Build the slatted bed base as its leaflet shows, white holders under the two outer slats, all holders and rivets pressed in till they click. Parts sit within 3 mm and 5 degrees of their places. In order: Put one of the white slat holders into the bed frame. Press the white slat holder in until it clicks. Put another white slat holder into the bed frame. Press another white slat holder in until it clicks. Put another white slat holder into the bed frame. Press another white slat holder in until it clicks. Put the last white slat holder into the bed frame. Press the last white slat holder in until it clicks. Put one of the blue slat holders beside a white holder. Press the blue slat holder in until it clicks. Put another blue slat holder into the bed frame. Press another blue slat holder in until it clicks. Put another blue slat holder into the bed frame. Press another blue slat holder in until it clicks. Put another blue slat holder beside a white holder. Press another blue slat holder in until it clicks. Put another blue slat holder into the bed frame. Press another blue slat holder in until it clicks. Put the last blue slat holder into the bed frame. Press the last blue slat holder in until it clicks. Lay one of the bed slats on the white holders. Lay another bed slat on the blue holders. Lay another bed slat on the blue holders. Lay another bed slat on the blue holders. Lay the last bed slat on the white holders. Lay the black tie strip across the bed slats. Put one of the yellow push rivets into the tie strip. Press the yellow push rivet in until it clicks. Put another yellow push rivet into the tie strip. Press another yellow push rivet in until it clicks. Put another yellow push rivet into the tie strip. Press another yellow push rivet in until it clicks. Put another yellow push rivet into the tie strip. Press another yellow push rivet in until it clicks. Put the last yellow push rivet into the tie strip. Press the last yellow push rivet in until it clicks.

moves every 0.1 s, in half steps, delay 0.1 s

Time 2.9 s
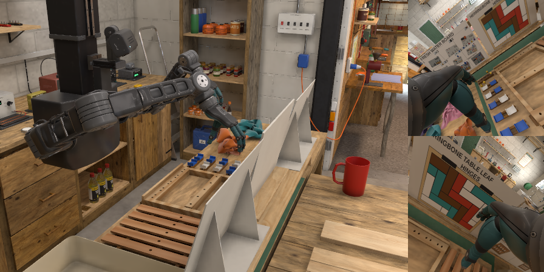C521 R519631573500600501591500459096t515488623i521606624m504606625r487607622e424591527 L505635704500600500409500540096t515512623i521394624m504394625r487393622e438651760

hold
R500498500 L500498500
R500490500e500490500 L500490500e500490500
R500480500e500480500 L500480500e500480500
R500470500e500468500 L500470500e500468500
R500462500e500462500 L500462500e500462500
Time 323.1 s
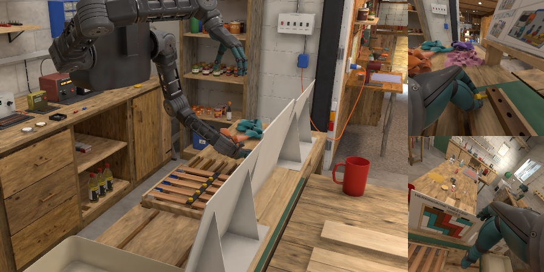C521 R521570589500600501577500436096t515488623i521606624m504606625r487607622e417529571 L567709692560578481460508409005t516467624i516438625m506456569r490460561e467648740

hold
L498492499e503498506
L496476498e500498512
L490456492e495498513
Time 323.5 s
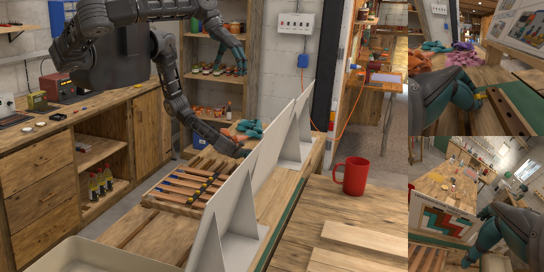C521 R521570589500600501577500436096t515488623i521606624m504606625r487607622e417529571 L567708692560578481460508409005t516467624i516438625m506456567r490459560e467648741

L482442488e489500512
L477440483e485500510
L476446485t501495499i501505499e487500507
L481458485503504499500t501494498i501506498r500499499
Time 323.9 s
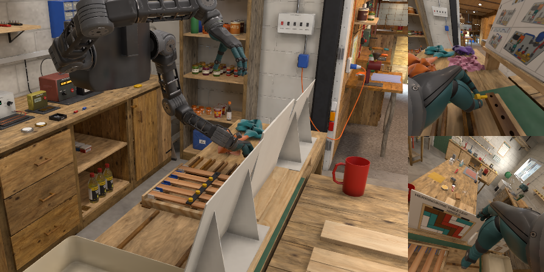C521 R521570589500600501577500436096t515488623i521606624m504606625r487607622e417530571 L563697690560578481460508409005t515467624i516438625m506456567r490459560e465647743

L483472489506508501500t501496499i500504499
L485484490511512501500
L485492490515516502500
L483498489520522502500
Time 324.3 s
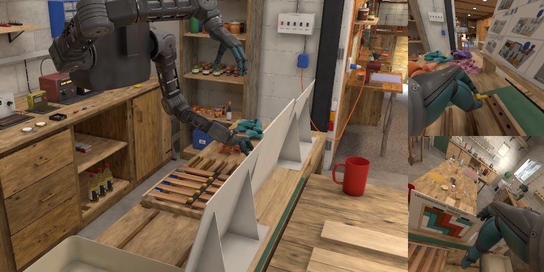C521 R521570589500600501577500436096t515488623i521606624m504606625r487607622e417529571 L559691687558579481454512412005t516467624i515438625m506456567r490458559e464647745

L482498488524526502500
L481498485524528502500
L479498484524528502500
L479498484526528503500e514490524
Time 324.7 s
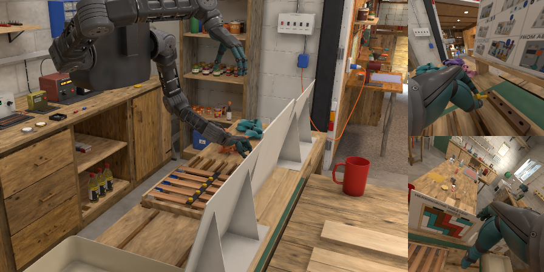C521 R521570589500600501577500436096t515488623i521606624m504606625r487607622e417530571 L555691684554583484439525425005t516467624i515438625m506456567r490458559e465646749

L479496484526528503500e517488523
L479496484524528502500
L478498486524528502500
L477500483526530503500
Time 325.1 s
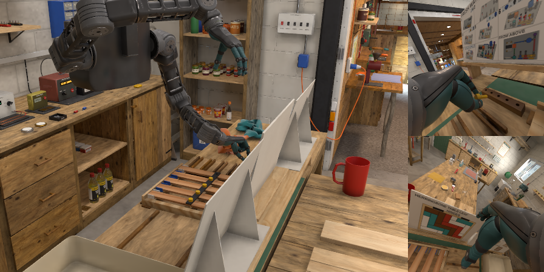C521 R521570589500600501577500436096t515488623i521606624m504606625r487607622e417529571 L550691681550586490425537444005t516467624i515438625m506456567r490458559e468643753

L479498484526530503500
L479498484524528502500
L479498484524528502500
L477498483525528505500
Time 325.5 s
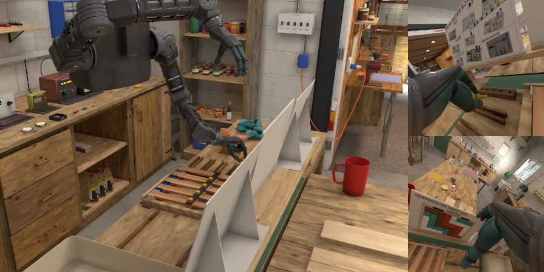C521 R521570589500600501577500436096t515488623i521606624m504606625r487607622e417529571 L546690678547588496416544468005t516467624i515438625m506456567r490458559e471641757

L479498484525528505500
L479498484524528502500e523488513
L479498484524530502500
L479498484524528502500
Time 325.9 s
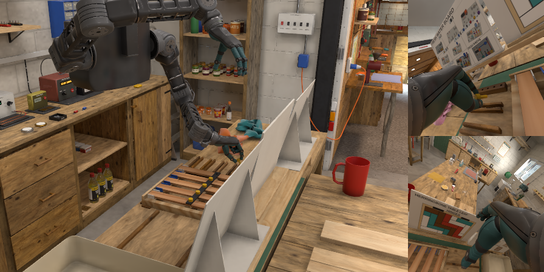C521 R521570589500600501577500436096t515488623i521606624m504606625r487607622e417530571 L541690675545589503411545494005t516467624i515438625m506456567r490458559e474639759

L476498485526528503500
L476500485526528503500
L479498484525528505500
L477498483523528504500
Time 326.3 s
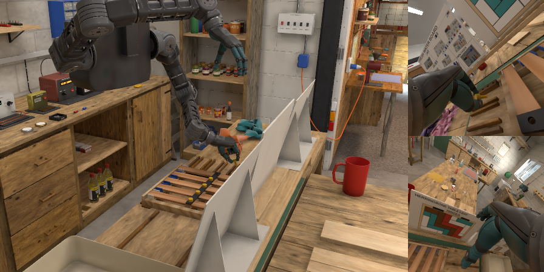C521 R521570589500600501577500436096t515488623i521606624m504606625r487607622e417530571 L537690672545589511412542521005t516467624i515438625m506456567r490458559e478637761

L477498483524528502500
L478500486524528502500
L477498483526530503500
L477498483526530503500
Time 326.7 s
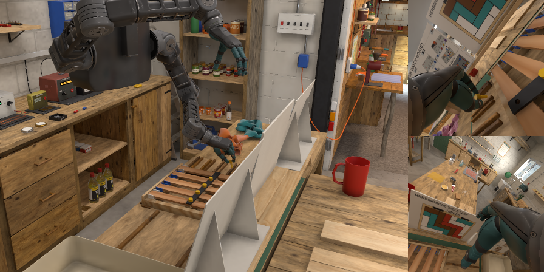C521 R521570589500600501577500436096t515488623i521606624m504606625r487607622e417530571 L532689669546587517418535545005t516467624i515438625m506456567r490458559e481636762

L477498483526528503500
L476500485523528504500e523490496
L478498486523528504500e525490496
L478500486526528503500
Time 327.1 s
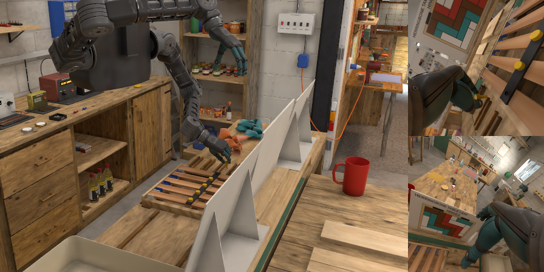C521 R521570589500600501577500436096t515488623i521606624m504606625r487607622e417529571 L527689666549584523429523566005t516467624i515438625m506456567r490458559e485634761

L477500483526528503500
L477498483524528502500
L478498486523526504500
L479500488521524503500
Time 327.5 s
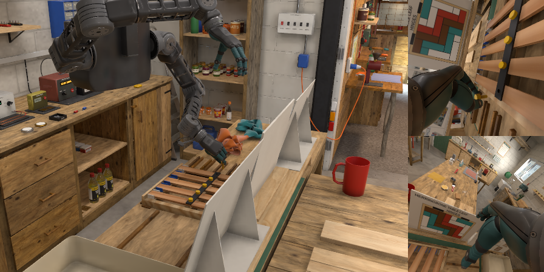C521 R521570589500600501577500436096t515488623i521606624m504606625r487607622e417530571 L523689663553580528444509582005t516467624i515438625m506456567r490458559e489633759

L483500489517520502500
L485502490512516502500
L485506490511512501500
L482512488
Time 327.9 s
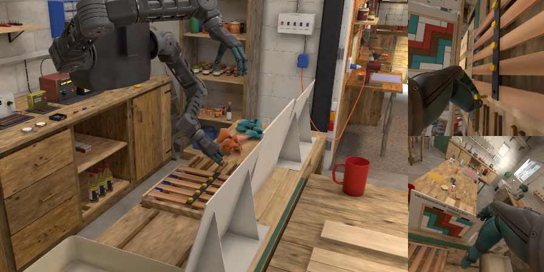C521 R521570589500600501577500436096t515488623i521606624m504606625r487607622e417530571 L519689661556577530455498589005t516467624i515438625m506456567r490458559e491633758

L482516488504502500500
L487512491
L493506496
hold
